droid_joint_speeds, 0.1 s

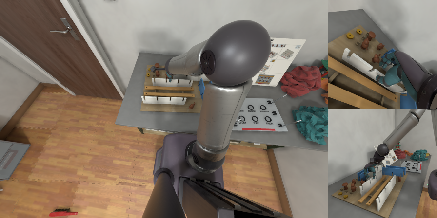R joints -29 24 -3 110 -53 17 65, 530 194 95, 3 -7 -100, 99 13 2, 33, tips 15 23 125, 24 71 125, 6 71 125, -10 40 65, -21 39 59. Torso joints 606. Base. Camera 3 163 671, 44 6 -90, 14 -99 0

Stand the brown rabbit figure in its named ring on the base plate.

[-0.27, 0.53, -0.06, -0.90, 0.13, 1.09, 0.11, 0.57, 0.000, 0.000, 0.000, 0.000, 0.000, 0.000, 0.000, 0.000, 0.000, 0.000, 0.000, 0.000, 0.000, 0.000, 0.000, 0.000, 0.000, 0.000, 0.00]
